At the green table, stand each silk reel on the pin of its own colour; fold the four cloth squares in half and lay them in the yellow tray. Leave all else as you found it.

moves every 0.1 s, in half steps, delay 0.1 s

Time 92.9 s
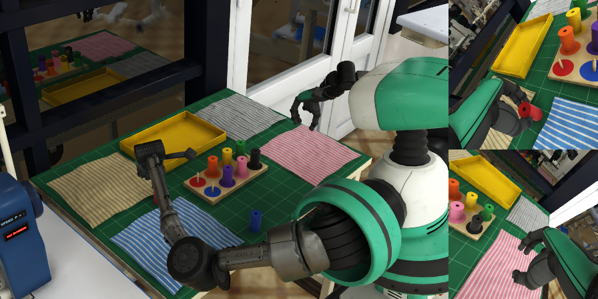C535 R569703583500600500431500572038t515520624i524573625m507573625r490541566l478539560e671660560 L461728529500600499516499401020t515473624i524435625m506439626r490460558l479459553e494696430

L500456498m500506498r499499499l500499498
L500442498
L502434500
L505432503r500498499
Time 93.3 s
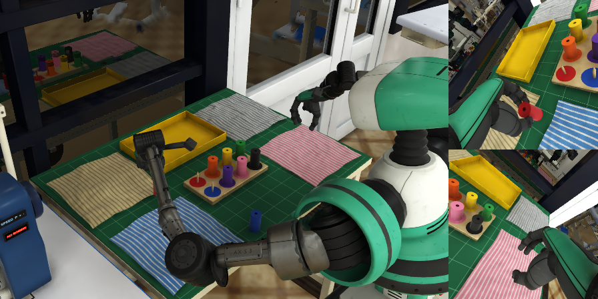C535 R569703583500600500431500572038t515520624i524573625m507573625r490541566l478539560e671660560 L461719529500600499516499401020t515472625i524435625m507438626r490459557l478458551e493693430

L514440510500502498500
L529460520500506498500
L545478532500508500500
L556492538500508500500
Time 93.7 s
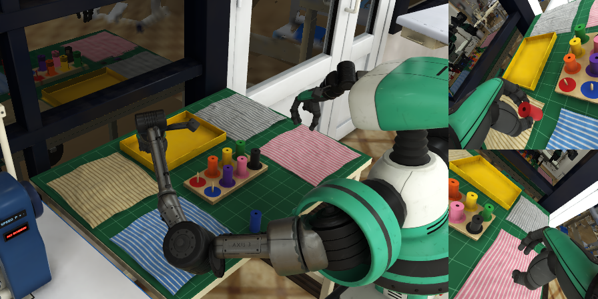C535 R569703583500600500431500572038t515520624i524573625m507573625r490541566l478539560e671660560 L465707532500600499514499401020t515472625i524435625m507438626r490457556l478458551e492689436

L561496542502508500500
L563498541502510500500
L561500542502510500500
L556504538502508498500
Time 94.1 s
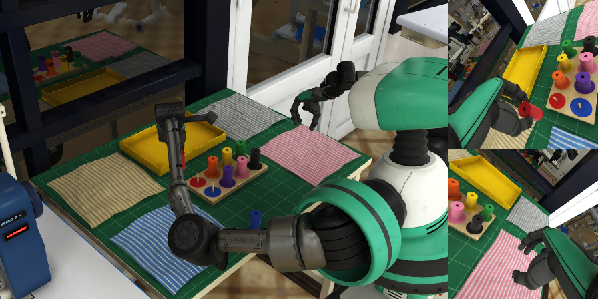C535 R569703583500600500431500572038t515520624i524573625m507573625r490541566l478539560e671660560 L478706541500600500507500400020t515472625i524435625m507438626r490457556l478458551e495690442

L547510533502506498500
L531522522500504500500
L518530510
L507526503e501506494
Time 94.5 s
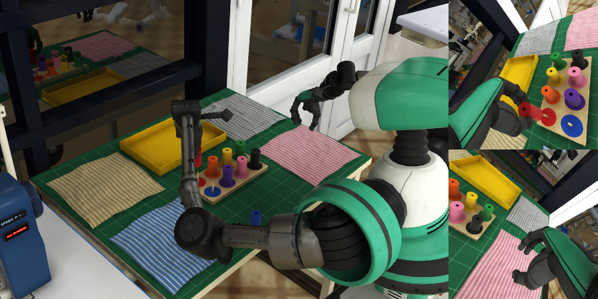C535 R569703583500600500431500572038t515520624i524573625m507573625r490541566l478539560e671660560 L486709547501600500503500400020t515472625i524435625m507438626r490457556l478458551e497691446

L502518500
L500508500
hold
hold
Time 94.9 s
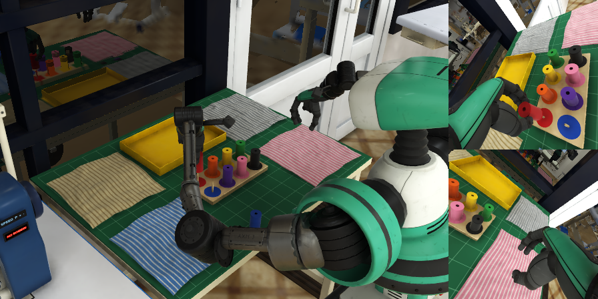C535 R569703583500600500431500572038t515520624i524573625m507573625r490541566l478539560e671660560 L487713548501600500503500400020t515472625i524435625m507438626r490457556l478458551e497692445

hold
L500500498498502502500
L500502500499502506500
hold
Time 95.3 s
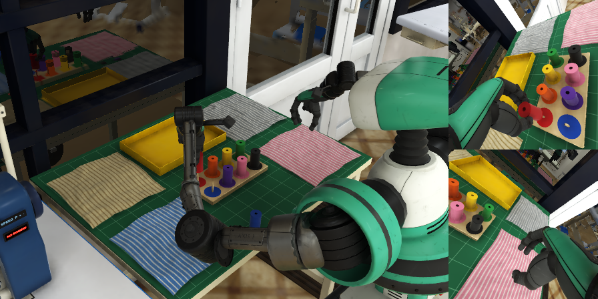C535 R569703583500600500431500572038t515520624i524573625m507573625r490541566l478539560e671660560 L487713548500600500502500400020t515472625i524435625m507438626r490457556l478458551e497692445

L502504500498500502500
L500506498i500505499m499507497
L500508500
L500510500
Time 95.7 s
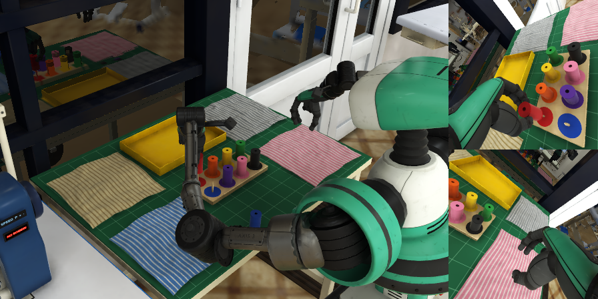C535 R569703583500600500431500572038t515520624i524573625m507573625r490541566l478539560e671660560 L487715548498600499502499400020t515472624i524435625m506438626r490457556l478458551e497692445

L502514500
L500514498
L500516498
L500516500
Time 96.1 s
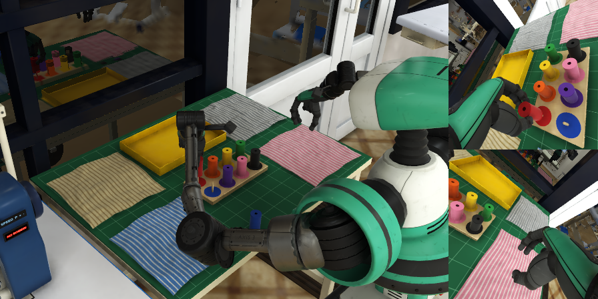C535 R569703583500600500431500572038t515520624i524573625m507573625r490541566l478539560e671660560 L487718548498600499502499400020t515472624i524435625m506438626r490457556l478458551e498694445

L500518500
L500518500
L500518500
L500516500
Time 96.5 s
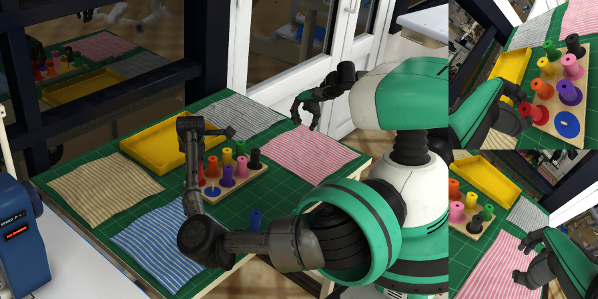C535 R569703583500600500431500572038t515520624i524573625m507573625r490541566l478539560e671660560 L487722548498600499502499400020t515472624i524435625m506438626r490457556l478458551e498695444

L502514500
L500510500
L500506498
hold
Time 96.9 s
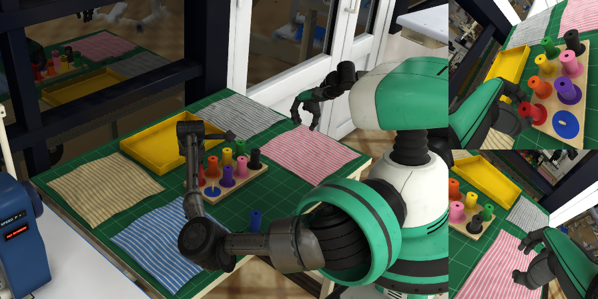C535 R569703583500600500431500572038t515520624i524573625m507573625r490541566l478539560e671660560 L487725548498600499502499400020t515472624i524435625m506438626r490457556l478458551e499696444

hold
hold
Lt501494499i499503500m500503499
Lt500501500i500501500m500501500
Li500499500m500499500
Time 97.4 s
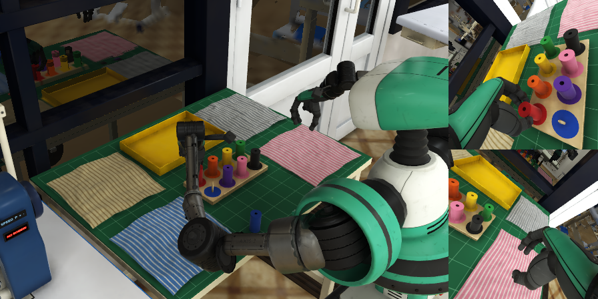C535 R569703583500600500431500572038t515520624i524573625m507573625r490541566l478539560e671660560 L487725548498600499502499400021t515473625i524435626m506438626r490457556l478458551e499697444

Lt500501500i500498500m500498500
Lt500501500i500497500m500497500
Lt500502500i500497500m500497500
Lt500507500i500492500m500490500r500501504l500501503
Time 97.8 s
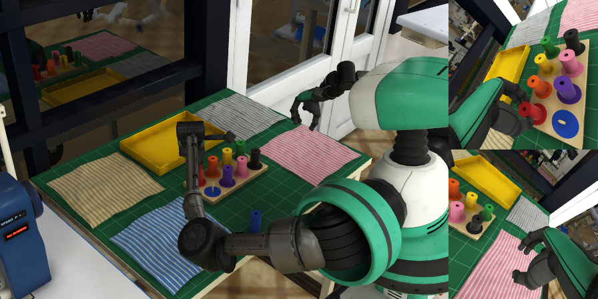C535 R569703583500600500431500572038t515520624i524573625m507573625r490541566l478539560e671660560 L487725547498600499502499400026t515475625i524432626m506435626r490457556l478458551e499697444

Lt500506500i500494500
Lm500493499r500502507l501502506
Lm500498499l500501503
Li499500500r500499503
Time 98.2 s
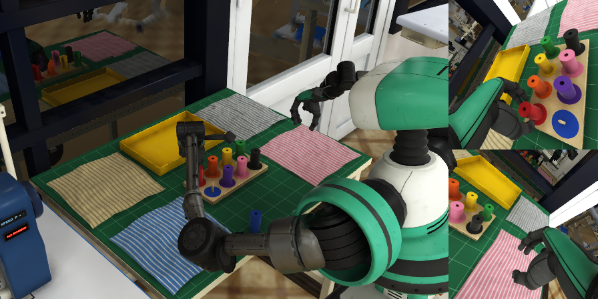C535 R569703583500600500431500572038t515520624i524573625m507573625r490541566l478539560e671660560 L487725547498600499502499400039t515481625i524426626m506426625r490459563l478460556e499697444

Lr500500502l500500502
Lr500500502
hold
Lr500501501l500500501
Lr500501501
Ll501500501
L500494500t500505500i500495500m500495500
L500486500t500506500i500494500m500494500
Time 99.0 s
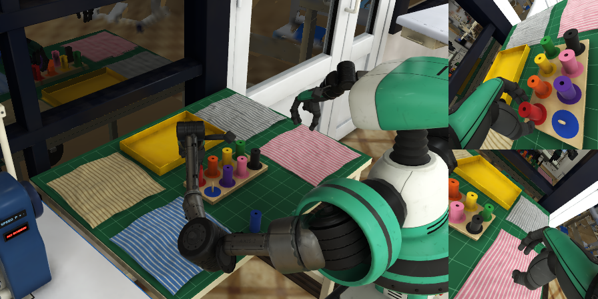C535 R569703583500600500431500572038t515520624i524573625m507573625r490541566l478539560e671660560 L487725547498600499502499400040t515481625i523426626m506426625r490460566l478460559e499697444

L500474500m500495500l500501501
L500460500
L505450493
L516450484500498500500
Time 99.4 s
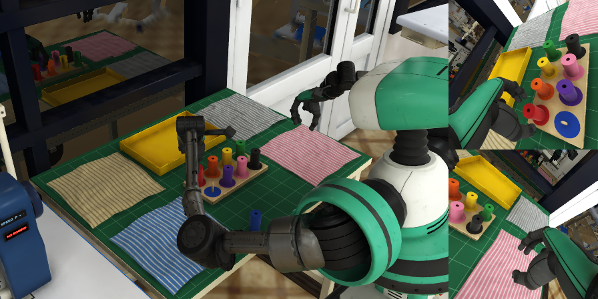C535 R569703583500600500431500572038t515520624i524573625m507573625r490541566l478539560e671660560 L487718547498600499502499400051t515487625i523420626m506420625r490460566l479461560e498694445

L532462467500496498500
L547482451500496498500
L556496439500494498500
L559500435500494498500
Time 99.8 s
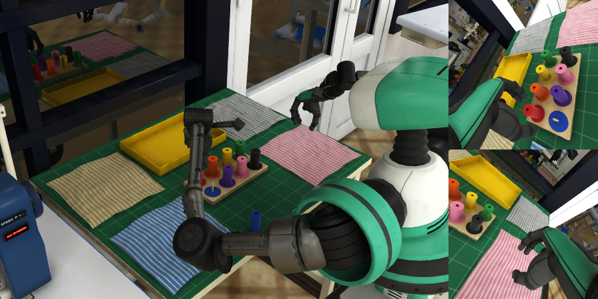C535 R569703583500600500431500572038t515520624i524573625m507573625r490541566l478539560e671660560 L493712541498600499504499400051t515487625i523420626m506420625r490460566l479461560e496695440

L559500435500494498500e492512445
L561502434498494498500
L561502436498494498500
L559500437500494498500
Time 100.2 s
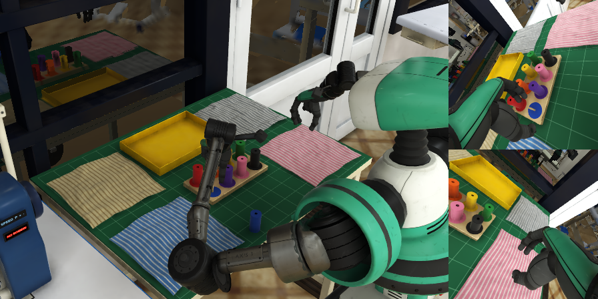C535 R569703583500600500431500572038t515520624i524573625m507573625r490541566l478539560e671660560 L508712526499600500509500400051t515487625i523420626m506420625r490460566l479461560e495698425

L559500437500494498500
L561500436498494498500
L558502439498494498500
L554506443498496498500
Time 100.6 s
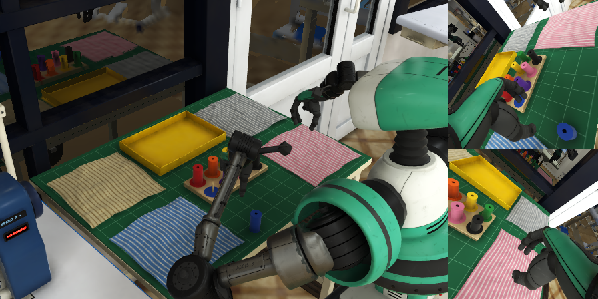C535 R569703583500600500431500572038t515520624i524573625m507573625r490541566l478539560e671660560 L519712514499600500514500401051t515487625i523420626m506420625r490460566l479461560e495700419

L542516455500496498500
L524528474
L510532488
L504528497
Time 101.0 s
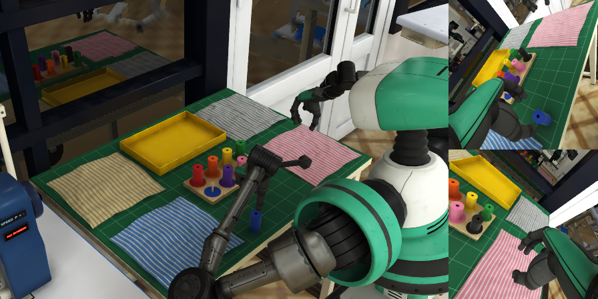C535 R569703582500600500431500572038t515520624i524573625m507573625r490541566l478539560e671660560 L528715505500600500517500401051t515487625i523420626m506420625r490460566l479461560e496701412

L500518500
hold
hold
hold
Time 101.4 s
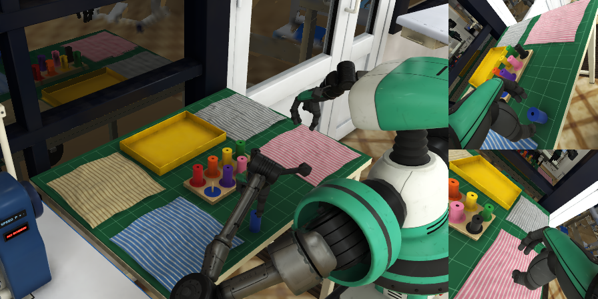C535 R569703583500600500431500572038t515520624i524573625m507573625r490541566l478539560e671660560 L529719504500600500516500401051t515487625i523420626m506420625r490460566l479461560e497702410

L500504500
L500512500
L500522498
L499528496498500500500
L499530496
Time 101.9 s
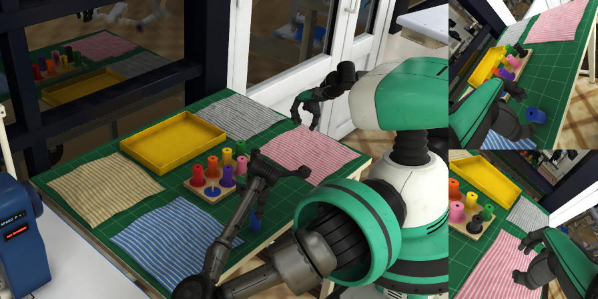C535 R569703583500600500431500572038t515520624i524573625m507573625r490541566l478539560e671660560 L529723504500600499516499401051t515487625i523420626m506420625r490460566l479461560e498703408

L500528498
L500522498
L500514500
L500508500
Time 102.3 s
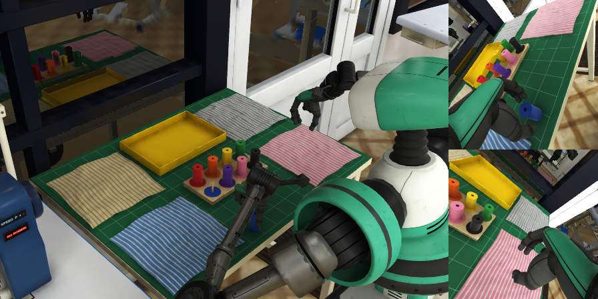C535 R569703583500600500431500572038t515520624i524573625m507573625r490541566l478539560e671660560 L528728504500600499516499401051t515487625i523420626m506420625r490460566l479461560e499704406

hold
hold
hold
Lt500493500i500505500m500505500
hold
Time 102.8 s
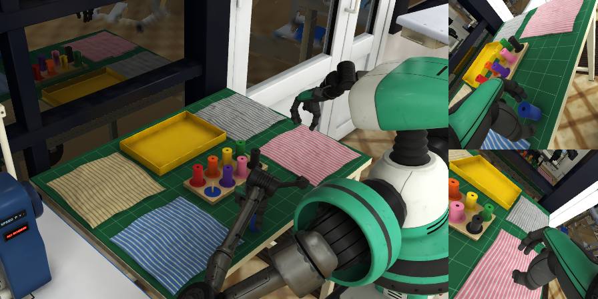C535 R569703583500600500431500572038t515520624i524573625m507573625r490541566l478539560e671660560 L528729504500600499516499401049t515485625i523421626m506421625r490460566l479461560e499704406

Lt500494500i500505500m500505500
Lt500495500i500506500m500505500
Lt500495500i500506500m500505500
Lt500495500i500507500m500505500
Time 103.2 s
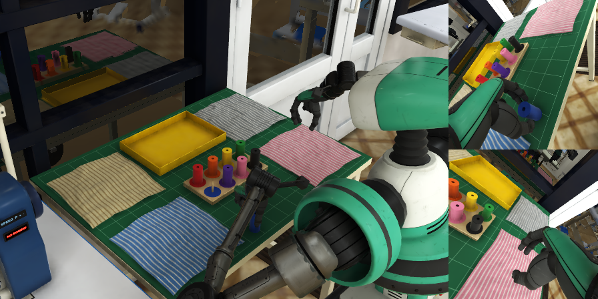C535 R569703583500600500431500572038t515520624i524573625m507573625r490541566l478539560e671660560 L528729504500600499516499401034t515478625i523429626m506428625r490460566l479461560e499704406

Lt500495500i500507500m500505500
Lt500494499i500507499m500505500
Lt500494499m500505500
Lt500499499i500501499m500505500
